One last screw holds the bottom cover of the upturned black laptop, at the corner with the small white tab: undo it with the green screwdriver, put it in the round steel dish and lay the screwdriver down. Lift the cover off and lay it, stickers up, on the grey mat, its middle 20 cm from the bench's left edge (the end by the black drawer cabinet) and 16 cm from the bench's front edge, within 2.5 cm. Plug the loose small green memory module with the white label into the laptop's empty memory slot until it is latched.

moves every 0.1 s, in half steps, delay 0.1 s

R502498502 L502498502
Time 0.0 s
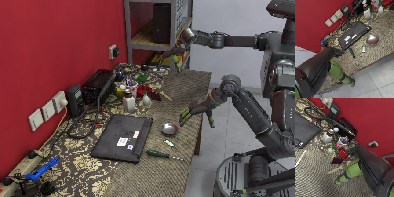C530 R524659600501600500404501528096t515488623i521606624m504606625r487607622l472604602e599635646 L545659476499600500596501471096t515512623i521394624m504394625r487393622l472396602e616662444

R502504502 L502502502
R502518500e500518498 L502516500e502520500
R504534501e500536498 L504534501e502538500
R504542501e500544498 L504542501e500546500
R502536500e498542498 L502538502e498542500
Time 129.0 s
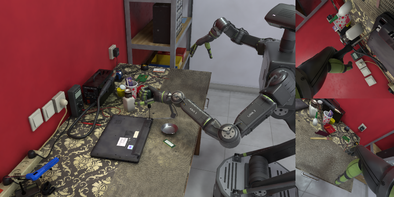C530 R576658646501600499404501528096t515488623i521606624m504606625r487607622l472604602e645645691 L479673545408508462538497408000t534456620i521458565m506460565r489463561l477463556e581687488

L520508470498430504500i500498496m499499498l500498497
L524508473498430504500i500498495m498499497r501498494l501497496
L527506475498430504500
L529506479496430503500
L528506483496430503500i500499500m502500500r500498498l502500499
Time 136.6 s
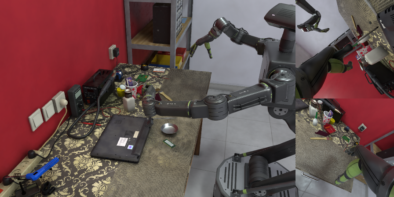C530 R576658646501600499404501528096t515488623i521606624m504606625r487607622l472604602e645645691 L483672565431506573427496432000t534456620i521458564m506460564r490463560l477463555e565649487

L502512498m499499500r500497497
L502506500i500499496m499499499l501497499
Li500498496m500499498r499498495l501498497
Li500498495m500499497r499498494l501498496
hold
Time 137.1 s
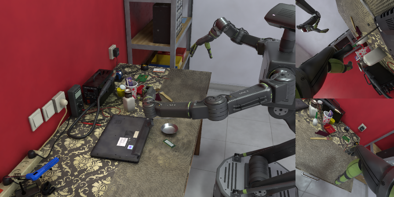C530 R576658646501600499404501528096t515488623i521606624m504606625r487607622l472604602e645645691 L483673565431506573427497432000t534456620i520458564m505460564r490463560l477462556e565649488

hold
L497506494502484500500i500499500m501500500r501499498l501501498
L492508487502468502500r501498497l501501497
L491508479502452502500i501498499m502500499r501497496l500501496
L489508474502440502500i501498497l501500495
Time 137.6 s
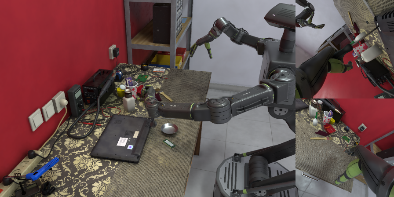C530 R576658646501600499404501528096t515488623i521606624m504606625r487607622l472604602e645645691 L480673562417507556444497417000t534456620i521458565m506460565r490463560l477464555e568650479

L492508471502436502500i501498496m501499498r500498495l501498495
L494510471500436502500i500498495m499498497r500498494l502497496
L498510471500436502500
L502510470499436504500i499500499m499500500r499499498l501498501
L504510466499434504500m499500500r499498498l501498502e531622542
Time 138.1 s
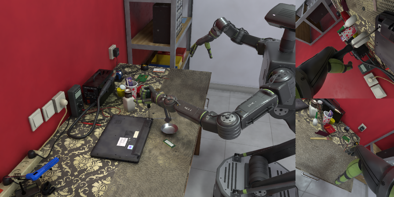C530 R576658646501600499404501528096t515488623i521606624m504606625r487607622l472604602e645645691 L478673553400507502498496400000t534456620i520458565m506460564r490463560l477463554e576666473

L507510465501432504500i500499498r499497497e523600557
L510508467501432504500i500498496m499499498r500497496l501498500e513582570
L514508470501432504500i501498495m499499497r501497495l501498498e506564577
L518508472499432504500m500499497r501498494l501499496
L521508474498434504500
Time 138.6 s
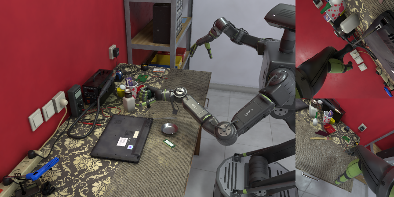C530 R576658646501600499404501528096t515488623i521606624m504606625r487607622l472604602e645645691 L481673541421507439561496420000t534457620i521458564m505460564r490463560l477462556e578684491

L525508477498434502500
L527508479498432502500i500499499m501500500r500499498l501500498
L528508483498434504500r499498497l501500497
L530508486498434504500i499499498m501499500l501500497
L532508490496434501500i499498497m501499499r499497495l501499496
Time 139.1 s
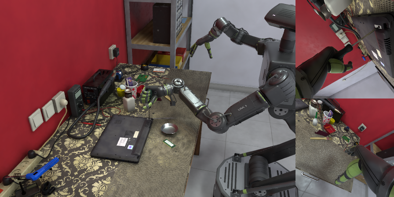C530 R576658646501600499404501528096t515488623i521606624m504606625r487607622l472604602e645645691 L489673536464508407593497463000t534457620i520458565m506460565r490463560l477463555e575684515

L531508492496434501500i500498496m500498498r500498495
L529508496496440501500i501498495m500498497r501498494l501498496
L526508499496444501500
L520506499496458499500e490434565
L512502498496480499500i500499499m499501500r500499499l501499501e493462527
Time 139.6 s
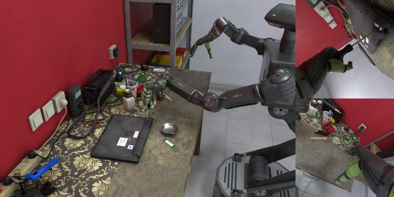C530 R576658646501600499404501528096t515488623i521606624m504606625r487607622l472604602e645645691 L498674535515507401599496515000t534456620i521458564m506459564r490463560l477463554e572669537

L505500495i500499498m498501499r500498498e497490506
Lr500497497l501498501e500498502
L502498496i501498497m499500498l502498499
L502496498i501498495m500499497r500498495l502498497
L502496498m501499497r500498494l501499495
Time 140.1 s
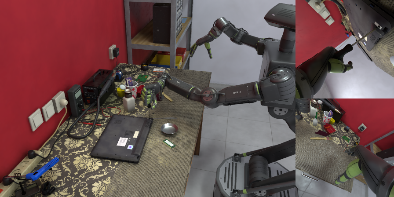C530 R576658646501600499404501528096t515488623i521606624m504606625r487607622l472604602e645645691 L498673535516507402599496516000t534456620i521458565m504460564r490463561l478462556e571668538

L502494498
Li499500499m501499500r500499498l500500498
L502494496i499499499r499498497l500500498
L502492496l500499498
L502492498i499498497m501498499r499497495l500499497
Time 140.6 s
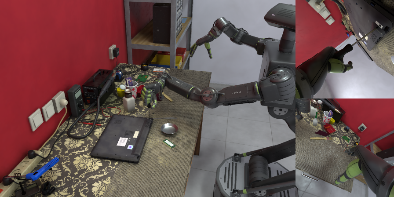C530 R576658646501600499404501528096t515488623i521606624m504606625r487607622l472604602e645645691 L498673535516506401599496516000t534456620i520458565m505460565r490463560l477463555e571668537

L502492498i500498496r500498495l501498496
L502490498m501498498r501498494l501497496
L502488496
L502488496
L502490496i501500499m498501499r500499498l501500500
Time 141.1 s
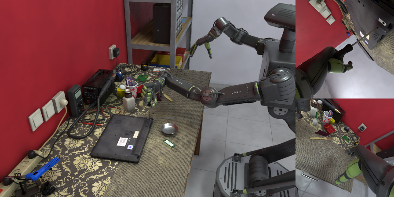C530 R576658646501600499404501528096t515488623i521606624m504606625r487607622l472604602e645645691 L498670535516506401599496516000t534456620i520458564m506459565r490463560l477463554e571667537

Li502500498m497502498r499498498
Li502500497m497502498r499497497
Li501499496m498500497l501498498
Li500498495m500499497r500498495l501498497
Li498498495m502497497r500498494l501497496
hold
L502498496
L503498494i501499500m501499501r500498498l501500499
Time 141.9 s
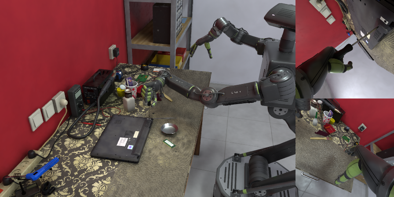C530 R576658646501600499404501528096t515488623i521606624m504606625r487607622l472604602e645645691 L498670535516506401599496516000t534456620i520458564m505460564r490463560l477463555e571667537

Ll500500499
Li501498499m502498501r500497497l500500498
Li501498498r501497495l500499497
L500498498500504500500i500498496m501498498r501498494l501498496
L490498499500524500500i500498495m499499497r500498493l501497496
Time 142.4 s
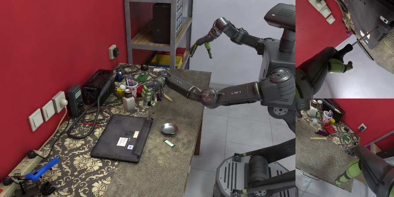C530 R576659646501600499404501528096t515488623i521606624m504606625r487607622l472604602e645645691 L498670535513506401599496512000t534456620i521458565m507459565r491463560l477463555e571668536

L480500499502546500500
L476502497502556500500i499500499m498501499r499499498l501499500
L474500499500562500500i499500499m498502499r499498498
L465500508500580500500i499500498m498502498r499497497
L460500517500596500500i500499497m499501497l501499498
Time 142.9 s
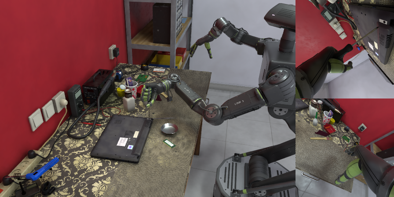C530 R576658646501600499404501528096t515488623i521606624m504606625r487607622l472604602e645645691 L487670537451506413587497451000t534457620i520459565m504461564r490463561l477463556e574682512

L464498526500602500500i500498495m500500496r500497495l501499497
L468498532500604498500m502498497r501498494l501499496
L477498535500598498500
L485498536502590498500
L491496535502582498500i501500500m500499501r500499498l501499500
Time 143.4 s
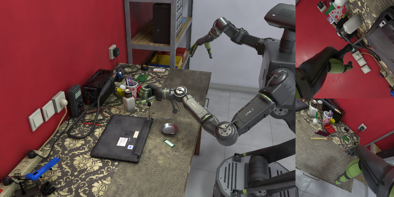C530 R576658646501600499404501528096t515488623i521606624m504606625r487607622l472604602e645645691 L479670549403506476524495403000t534456620i520458564m506460563r490463560l477463555e578677479

L497496524502566500500i501499499m500498501r499498498
L500494516504550501500r499497497l501498499
L500496514502542498500i500498497m500497500r499497496
L498494512502540498500i500498496m500498498r499498494l500498497
L499494510500540498500i500498495m500499497r500498493l500498496e474422513
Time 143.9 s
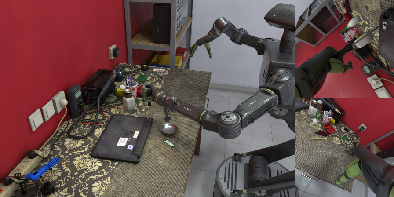C530 R576658646501600499404501528096t515488623i521606624m504606625r487607622l472604602e645645691 L479670557403505525475497403000t534456620i521458565m505459565r490462560l477462556e574653470

L504496515500546498500e474440527
L511498522500554498500e472458543
L513494522500558500500i500500499m500501499r500499499l501500500
L515494524498558500500m500502499r500498498l502500500
L512496518498540500500i500499499l502500499
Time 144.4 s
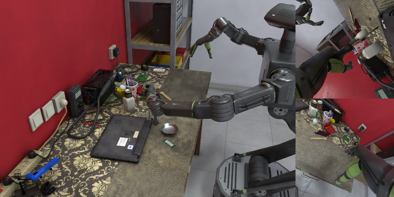C530 R576658646501600499404501528096t515488623i521606624m504606625r487607622l472604602e645645691 L482670564427506568432497427000t534456620i521459565m505460565r490463561l477463556e566644483

Li499498498m500501498r501497496l502499498
Li499497496m500500497r501497495l501498496
Lm500498497r501498494
hold
hold
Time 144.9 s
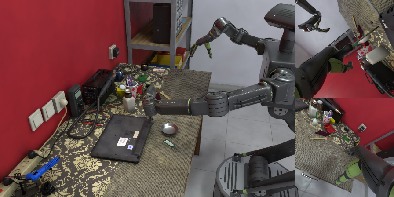C530 R576658646501600499404501528096t515488623i521606624m504606625r487607622l472604602e645645691 L483669565431506573427497431000t534456620i520458564m505460564r491463560l478463555e565645487

Li502500499m500499501r498499498l500499499
L502498502i502501498r498498497l499499499
Li503500497m500498500r498497496
L502496502i502499496l500498498
L502496500i500498495m500498498r500498495l501498497
Li498498495m500499497r501498494l502497496
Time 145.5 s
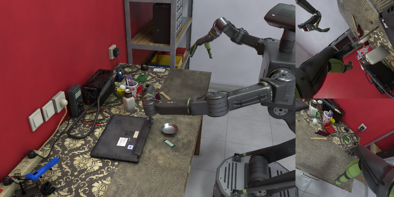C530 R576658646501600499404501528096t515488623i521606624m504606625r487607622l472604602e645645691 L483669565431506573427497431000t534456620i522459564m505459565r489463560l477463555e565645487

L502500498
L504510499i499499500m500501499r501499498l501500499
L504516501i499498500r500498498
L502516500r500497497
L502512500i500497497m500500498r500497496
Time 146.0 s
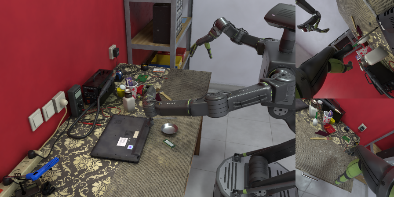C530 R576658646501600499404501528096t515488623i521606624m504606625r487607622l472604602e645645691 L483673565431506572427497431000t534456620i520458565m505460565r490463561l477463555e565646488

Li501498496m500499497r500498495l501499497
Li501498495r500498494l501498497
L502504498
hold
L501506496500494500500i500500499m500499500r500499498l501500500
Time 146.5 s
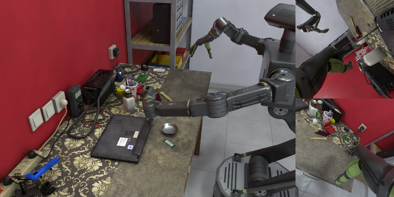C530 R576658646501600499404501528096t515488623i521606624m504606625r487607622l472604602e645645691 L483673565431506573427496432000t534456620i521458564m505460564r490463560l477463555e565646488

L495508491500480500500r500498498l501499499
L492508483502464502500i500500498r499497497
L489508476502448502500i500499496m500499498r499497495l501498497
L489508472502442502500i500498495r500498494
L493508475500448502500m500499497r500498493l501498496
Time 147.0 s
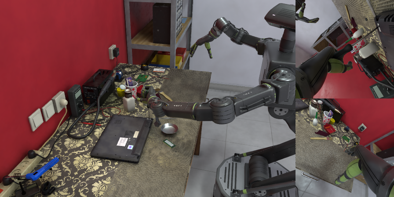C530 R576658646501600499404501528096t515488623i521606624m504606625r487607622l472604602e645645691 L479673560408506540460497408000t534456620i520458564m505460564r490463560l477463555e570648475

L497508479500456502500
L498510482500460502500
L500510482500460502500
L501510480499460504500
L499508476499460504500
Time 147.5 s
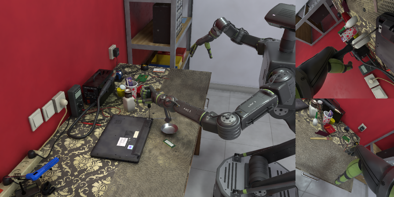C530 R576658646501600499404501528096t515488623i521606624m504606625r487607622l472604602e645645691 L478673554400507504496496400000t534456620i520458564m505460564r490463559l477463554e576666473

L502508472499452504500i501499499m501500500r501498499l501500500
L504508470499440504500e529606570
L508510467499434504500r501497498l501499500
L512508467499432504500i500498497m499499499r500497496l501498498
L516510470499432504500i500498496m499499498r500498495l501498497
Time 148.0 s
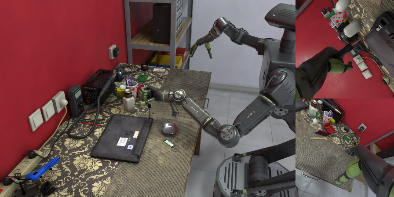C530 R576658646501600499404501528096t515488623i521606624m504606625r487607622l472604602e645645691 L480673545410507457543496410000t534456620i521458565m506460565r491462561l477463556e581688490

L518508472498432504500m498499497r499498493l501498496
L521508474498432504500
L525508477498434504500
L527508481496434503500i500500499m502500500r500499498l501500499
L528508483496432503500i499500498m503500500r500498497
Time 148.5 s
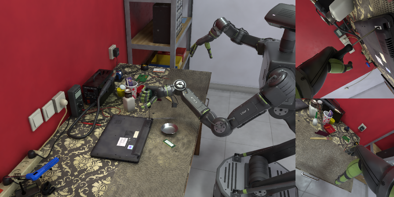C530 R576658646501600499404501528096t515488623i521606624m504606625r487607622l472604602e645645691 L487674537450508414587497450000t534456620i521458564m505460564r490463560l477463555e580691516

L530508488496434501500m504499500r500497497l501499498
L532508490496434501500i500499496m502499498r501497496
L529508494496438501500i500498496m500499498r501497495l501498497e477436574
L526508499494444501500m497499497r501498494l501498496e472418563
L524506499494454501500e477420554
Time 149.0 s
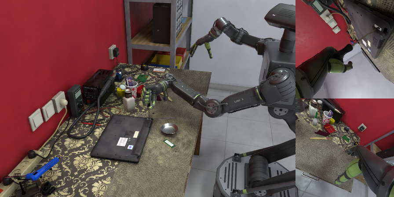C530 R576658646501600499404501528096t515488623i521606624m504606625r487607622l472604602e645645691 L496674536505508400600496505000t534456620i520458564m507460564r491463560l477463555e574675536

L515502494496474501500e488454529
L507500493e495484505
L503498494e498496498
Li501500499m501500500r499499498l501500500e498496498
L502496496i501499499r498499498l501499500
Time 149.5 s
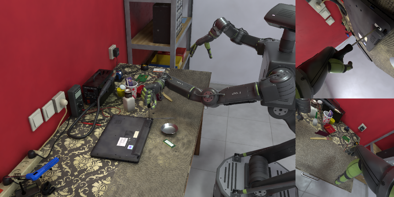C530 R576658646501600499404501528096t515488623i521606624m504606625r487607622l472604602e645645691 L498674536516507402599497516000t534456620i521459565m506460565r490463560l477463555e572669539

L503494494i502499498r498498497
L502494496498500500500i501498497m499499499r499497496l501498498e497494496
L502494496i501498496m499499498r500498495l501498497e495490495
L502494496i499498496m498498497r501498494l501498496e496492498
L502494498e496494499
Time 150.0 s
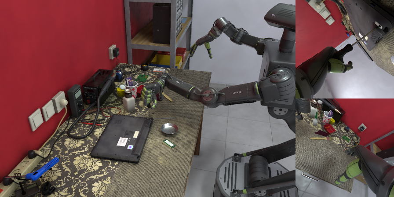C530 R576658646501600499404501528096t515488623i521606624m504606625r487607622l472604602e645644691 L498673535516506401599496516000t534456620i521458564m505460564r490463560l477463555e571668538

L502494498
L502492496i500500499m501500500r500499498l501500499
L502490496m502501500r500498498
L502488498i500499498m503501499r500497497
L500486498i500498497m503500498r500497496l500498498
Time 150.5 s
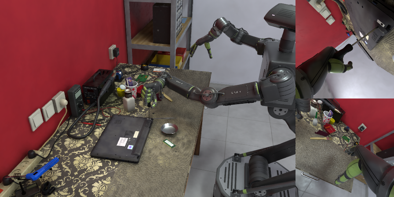C530 R576658646501600499404501528096t515488623i521606624m504606625r487607622l472604602e645645691 L498671535516506401599497516000t534456620i521459565m507460565r490463561l477463555e571667537

L500488498i500498496m501499497r499498495l500497497
Lm499498497r499498494
hold
hold
Li500500499m498500500r501499498l502500499
L502498496i500499498m497499500r501498498
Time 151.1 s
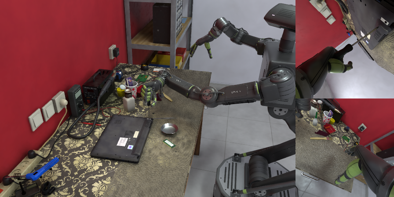C530 R576658646501600499404501528096t515488623i521606624m504606625r487607622l472604602e645645691 L498670535516506401599497516000t534456620i520459565m505460565r490463560l477463555e570666537

L503498494r501497497l502500498
L503500494i501498497r501497495
Li501498496m500499498r500498494l501499496
L502498496m502499497l500498496
hold
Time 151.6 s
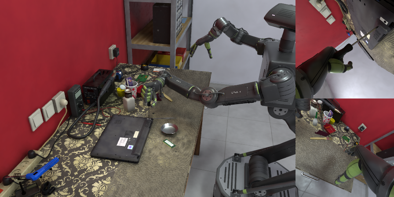C530 R576658646501600499404501528096t515488623i521606624m504606625r487607622l472604602e645645691 L498670535516506401599497516000t534456620i521458564m504460564r491463560l478463555e570667537

hold
L502504498
L504512501502500500500
L504512501
L502510498i499500499m500500499r499499498l501499500
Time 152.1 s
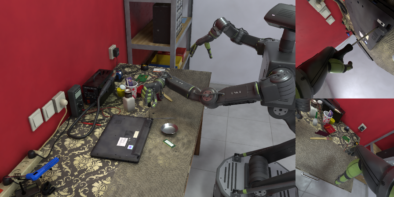C530 R576659646501600499404501528096t515488623i521606624m504606625r487607622l472604602e645645691 L498672535516506402599496516000t534456620i521458564m505460564r491463560l477463554e571668537

L502506496i499499499r499498498
L502504496i499499498r499497497
Li499498497m500499499r499497496l501498498
Li500498496r499498495l501498497
Lm501498498r500498494l501498496
hold
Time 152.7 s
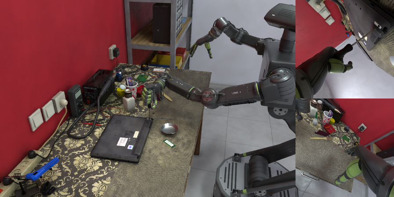C530 R576658646501600499404501528096t515488623i521606624m504606625r487607622l472604602e645645691 L499673535516507402599497516000t534456620i520458564m505460564r490463560l477463555e571668537

hold
hold
L501502496
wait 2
L502500498
L502498498
hold
L502496496
L502494496
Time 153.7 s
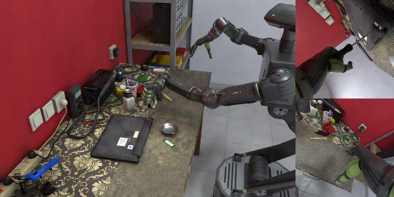C530 R576659646501600499404501528096t515488623i521606624m504606625r487607622l472604602e645645691 L498673535516507402599496516000t534456620i520458564m506459564r490463560l477463555e571668537

hold
L500494498
L500494498
L502494498
L502494498
